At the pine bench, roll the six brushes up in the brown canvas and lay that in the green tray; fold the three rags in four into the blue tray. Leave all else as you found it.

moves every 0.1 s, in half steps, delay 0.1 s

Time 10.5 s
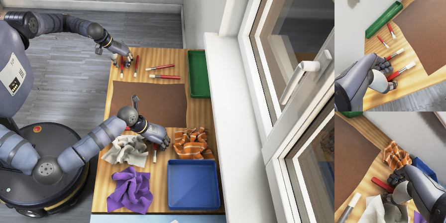C553 R501766409500600500600500499033t515523625i521570626m504571626r488571622l473573610e415726356 L456766516500600500400500492032t515476625i521430625m504430626r488429622l472427609e380749569

R500504500 L500504500
R500506500 L500506500
Rm500500499 L500508500m499499499
R500500500 L500500500t500501499
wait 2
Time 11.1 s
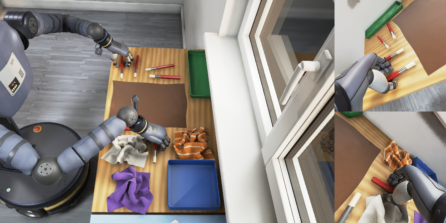C553 R500766409500600500600500499032t515523625i521571626m504570625r488571622l473573610e415726356 L456766516499600500400499492032t515476624i521430625m504430625r488429622l472427609e380749569

hold
Lt500500501m501500501
hold
Rt500506500i500494500m500496501r500495500l500496500 Lt500496500i500504500m500504500r500505500l500505500
Lt500495500m500505500
Rt500506500i500494500m500496501r500495500l500496500 Lt500494500i500504500m500505500r500505500l500505500
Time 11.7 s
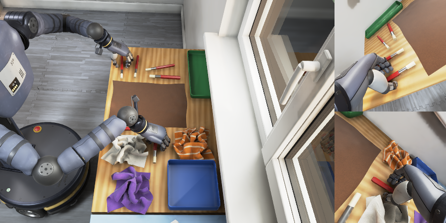C553 R501766409500600500600500499031t515524625i521569626m504570625r488570622l473572610e415726356 L456766516500600500400500492032t515477625i521430625m504430625r488430622l472428609e380749569

Rt500506500i500494500m500494500r500495500l500495500 Li500504500m500505500r500505500l501506500
Ri500494500m500494500r500495500l500495500 Lt500496500i500504500m500505500r500505500l501506500
Rt500506500i500494500m500494500r500495500l500494500 Lt500495500i500504500m500505500r500505500l500506500
Rt500506499i500493499m500494499r500495500l500494500 Lt500495500i500504500m500505500r500505500l500506500
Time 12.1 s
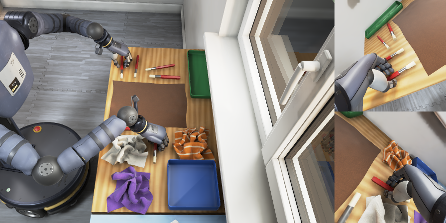C553 R500766409500600500600500499016t515531625i521561626m504563626r488563622l473566610e415726356 L456766516500600500400500492020t515471625i521436625m504437625r488437622l473436609e380749569

Rt500501499i500499499m500494499r500495500l500494500 Lt500495500i500504500m500505500r500505500l500506500
Rt500505498i500496498m500498499r500493500l500492500 Lt500495500i500504500m500505500r500505500l500506500
Rt500512497i500494498 Lt500499499i500504500m500500499r500505500l500506500
Rt501518495i500492498m500498499r500497499 Li500505500m500500499r500505500
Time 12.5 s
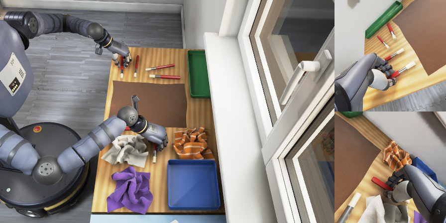C553 R501766409500600500600500499013t515531625i521559625m504558626r488556622l472558610e415726356 L456766516500600500400500492011t515467625i521441625m504441626r488443622l472443610e380749569

Rt501519495i500491498m500497499r500497499 Lt500493498i500501499m500503499r500503500l500501500
Rr500496498 Lt501488497i500502498m500504499r500501499
Ri499491497m500497498 Li500501499r500501499
Rt501514496i499492498 Li500502499
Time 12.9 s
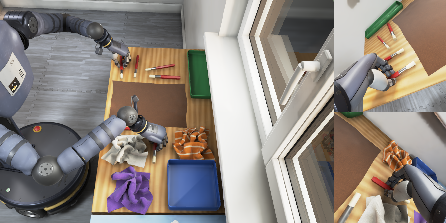C553 R500766409500600500600500499011t515533625i522559626m504559626r487556622l472554610e415726356 L456766516500600500400500492009t515466624i521442625m504443625r488445622l472446610e380749569

R500504500t500509497i499494498m500499499r501497499 Lt500492498i500503499
hold
hold
R500500500 L500498500
R500496500 L500494498
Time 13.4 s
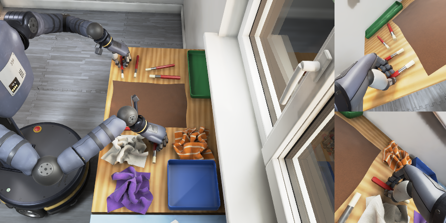C553 R500766409500600500600500499011t515532625i521558626m504558625r488555622l472554610e415726356 L456766516500600500400500492009t515465624i521442625m504442625r487445622l472446610e380749569

R500488500 L502486498
R500480500i500495498m500499500 L502480496
R500476498t501505499 L501474494t500497499i500502500
R498474498t500503499 L501474490t500497499
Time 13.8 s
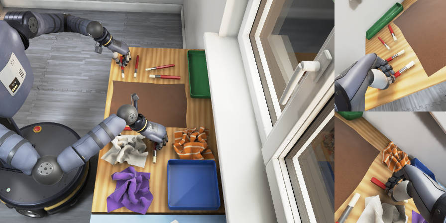C553 R500764409500600500600500499001t515540623i521554625m504558624r488553621l472554610e416724356 L456763516500600500400500492000t515459623i521444624m504445624r488447621l472446610e382748568

R498472500t500503500i500499500m500499500 L505478475500502500500t500497499i500501500m500501500
R500478500t499499502i500499501m500496501r500498500l500499500 L507484471t499501502i500502501m500503501r500503500l501501500
Rt500499502 L506492483
Rt500501501i500497500m500496500 Lt500501502i500503501m500504501
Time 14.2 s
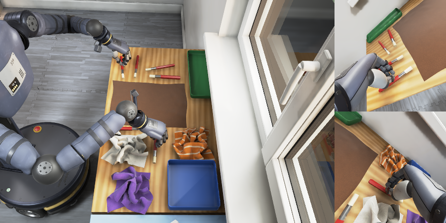C553 R500758409500600500600500499000t515541623i521554625m504556625r488552621l472554610e416722355 L457759511500600500400500493000t515457623i521445625m504446625r488447621l472446610e389748566

Ri500499500m500499500 Lm501500500
Rt501508498i500496499m500498499 Lt501494498i500504499m500502499
Rt501513495i499493497m500496498 Lt501496499i500499500
Rt501514495i499492497 Lt500510502i500485503m500508491r501504497l500501499
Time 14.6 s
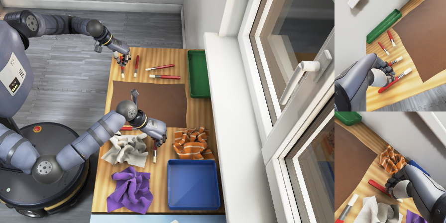C553 R500758409500600500600500499000t515542624i521553625m504553625r488551621l472553610e416722355 L458758511499600500400500493000t515458624i521447626m504448625r488450621l473447610e390748565

Ri499492497 Lt499532503i499468503m502513473r503514481l505510491
Lt498541501i496461500m502509458r503516460l509518473
Rt502510495i500492497 Lt501540498i496465496m501500462r501505453l507513459
Lt501528496i495477495m500495478r500497469l501504464
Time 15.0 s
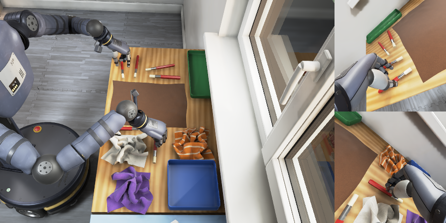C553 R500758409500600500600500499000t514545623i521553626m504551624r488551621l472553610e416722355 L458758511500600500400500493029t514484627i520417629m506462597r491464600l479458599e390748565

Lt501516496r499496488
Lt500507498m500498497r500499498l499498493
Ri499493497 Lr500500498l500500498
Rt501508496i499496498m500497499 Ll500500498
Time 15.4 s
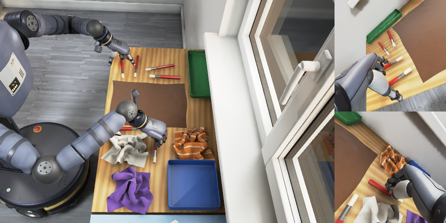C553 R500758409500600500600500499000t515545623i522553625m504551624r488551621l472553610e416722355 L458758511500600500400500493070t515511623i515396624m506457575r490462569l479462563e390748565

Rt500496501i501509503m501495496r500497498l501499499 Lr500499499
Rt499475504i500529504m502487477r502487485l505492494 Lr500499499l500499499
Rt497459504i498540502m502489460r503483464l509483477 Ll500499499
Rt497452499i495542495m501498457r502491455l507485460
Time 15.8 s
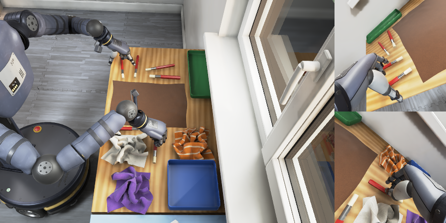C553 R500758409500600500600500499010t515531626i522571629m505541610r489541612l476548606e416722355 L458758511500600500400500493072t515512623i515396624m506456574r490461567l479462561e390748565

Rt501465496i496528494r500502465l501496462 Lr500499499
Rt502480496i496514496m500504490r499505484l499502476
Rm500501497
Rt501497499r500500498
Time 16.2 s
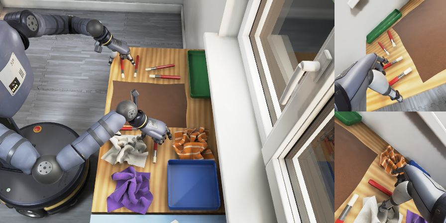C553 R500758409500600500600500499071t514489623i517606624m506543575r490538569l479538563e416722355 L458758511500600500400500493072t515512623i515396624m506456574r491460566l479461560e390748565

Rt501500500i499499500r500501499l500500498 Lt500499500i500499500
Rr500501499
Rt500503501i499497501r500502498l500501498 Lt500498501i500502501
R500500498 L498500502
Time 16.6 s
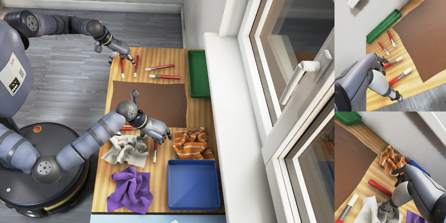C553 R500758409500600500600500499071t515488623i515605624m506543574r490539568l479538561e416722355 L458758511500600500400500493071t515511623i515395624m506456574r491460566l479461560e390748565

R500500496t500505501i500495501 L498500504500498500500t500496501i500504501
R500500496l500500499 L499500506
R500500496t500505501i500496501 L499500506500498500500t500495501i500502500
R500500496t500506501i500494501r500500499 L499500506500498500500t500495501i499500500l500500499
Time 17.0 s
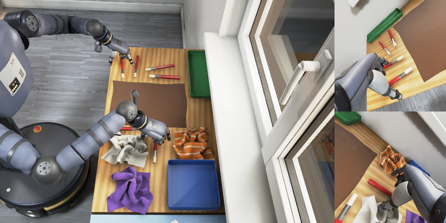C553 R500758408500600500600500499063t515493624i515600625m506543574r490540566l479539560e416722355 L457758512499600500400500492063t515507624i515403626m506456574r491460566l479461560e389748566

R500500496500502500500t500503500i500496500 L499500506500498500500t500486502i500509501m500500498r500500498l500500498
Rt500505501i500495501 L498502504500498500500t500496500i500498499m500501500r499500500l500499500
R500500496t500517501i500484501m500500497r500500498l500500498 L498502504i500498498
R500500496t500503500i500497500m501500500r500500501l501500500 L499500506500498500500t500502498i500497498m500500501r500500501l500500501
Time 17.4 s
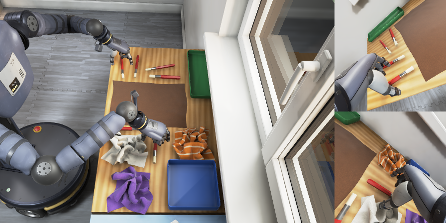C553 R500758408500600500600500498055t515499625i515594626m506543574r490540566l479539559e416722355 L457759513499600500400499490052t515498625i515407627m506457573r490460565l479461559e388748566

R500500496t500499499m500500501r500500501l500500501 L499500506t500499499i500502499
R500500496t500496498i500504497 L499500506500498500500t500497500i500505500
Ri500499496 L499500506t500493501i500507501l500500499
R500500498t500503497i500497495 L498502504502498500500t500480500i501519500m500500498r500500497l501500498
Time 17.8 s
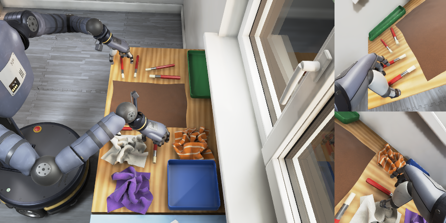C553 R500758407500600500600500498048t515503624i515589625m506543574r490540566l478539560e416722354 L457759514500600500401500489051t515498624i515408625m506456574r490460566l478461560e387748567

R500500496t500506497i500497500 L498502504t500498498i500504494m500500501r499500500l501500500
R500500496500502500500t501516499i501486500m500500498r500500498l501500498 L499500506500498500500t500500492i500500492m500500501r500500501
R500500496t500501497i500496492m501500500r499500500l501500500 L499500506i499495492l500500501
Rt500499494i500500492 L499500506500498500500t499501493i499501492
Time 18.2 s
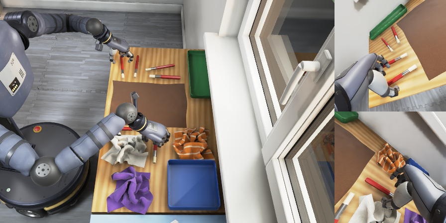C553 R500758406500600500600500498033t516513622i516580623m506543573r490540565l479539559e415722354 L457759515500600500401500488039t516490621i515416619m506456574r490460566l479461560e386747567

R500500496t499497490i499504492m500500501r500500501l500500501 L499500506500496500500t500496491i500503493
Rt499501491i500499492 L498500504t500495491i501504492
R500502496t500504492i500496493 L498502504t500495496i500502500
Rt501506493i501496495 L498504504500498498500t500490499i501510498m500500498r500500498l500500498
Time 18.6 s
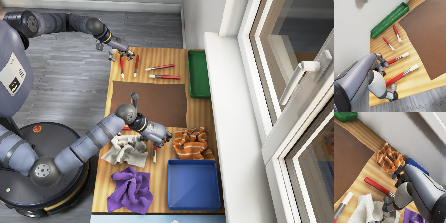C553 R500758405500600500600500497035t515512612i515580610m506543574r490540566l479539560e415722353 L456759516500600500401500486033t516486610i516420610m506456574r490460566l479461560e385747568

R500504498i501495498 L498504504t501496497i501504498m500501500r499500500l500499500
R500508498t501505498 L500506502t501499496i501501496m500500501l500500501
R500512498t501505499i501495500 L500510502t501499497i501501498m500500501r500500501l500500501
R500514500t501505500i501496500 L500514500t500498499i500504500
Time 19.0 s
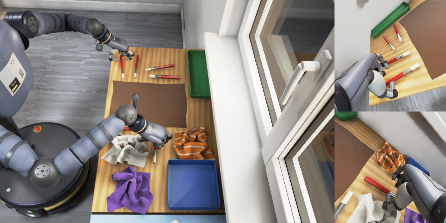C553 R500760405500600500600500498026t516518607i516575607m506543574r490540566l479539560e415723353 L456761517500600500401500485026t516482607i516425608m506457574r490460566l478461560e384747568

R500516500i500495500 L500512500t500496500i500505500
R500514500t500502500i500496500 L498512500t500496500i500505500
R500512500i500496500 L498512500
R500510500t500501500 L500508500
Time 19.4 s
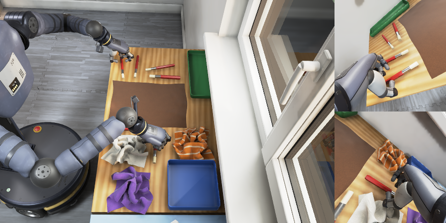C553 R500763405500600500600500497019t517523606i517569607m506543574r490540566l479539560e414725353 L456764517500600500401500485019t516477607i517431608m506456574r490460566l478461560e382748568

R500506500t500503500i500499500 L500504500t501497500i500501500
R500502500t501505499i501495499m500500498r500500498l500500498 L500502500i500501500
Rt500502500i500500501m500501500r500501500l501500500 Lt500501499
Rt500502499i500498499r500500499 Lt500498498i501505498m500500498r500500498l501500499
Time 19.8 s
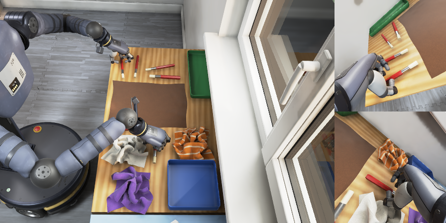C553 R500764405500600500600500497013t517526606i518566607m506543573r490540565l479539559e414725353 L456764517500600500401500485015t517474607i517432608m506457574r490460566l478461560e381748568

Rt500500501i499502501m500500501r500500501l500500501 Lt500500499i500502499m500500499r500500499l501500500
R500500500 Lt500496499i500504498m500500498r500500498l500500499
R500502500 L500502500t500500501i499498501m500500501r500500501l500500501
R500506500i500501500 L500506500
R500512500 L500512500500500502500
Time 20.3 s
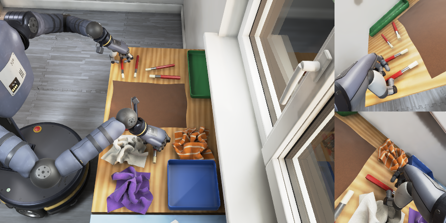C553 R500764405500600500600500497014t517527607i517567608m506543574r490540566l479539560e414725353 L456765517501600500401501485012t517473605i518435607m506457573r490460565l479461559e381749568

R498518500 L500516500i500499500
R498520500 L500518500
R500518500 L500518500
R500514502500502498500 L500514500
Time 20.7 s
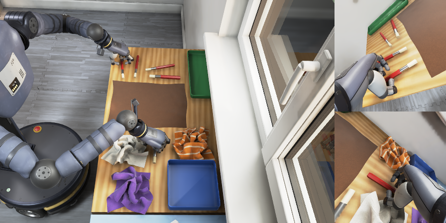C553 R500768405500600500600500497014t517527607i517568608m506543574r490540566l479539560e414727354 L456768517500600500401500485014t517473606i517433608m506457574r490460566l479461560e380749568

R500510502 L500510500
hold
hold
hold
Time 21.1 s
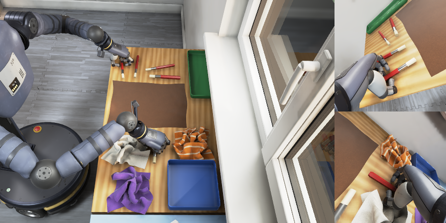C553 R500770405501600500600499497014t517527607i517568608m506543574r490540566l479539560e414728354 L456770518500600500401500485014t517474606i517433607m506457574r490460566l479461560e379750568

L500500500
R500502500
R500504500
R500504500
R500504500 L500502498
R498504500
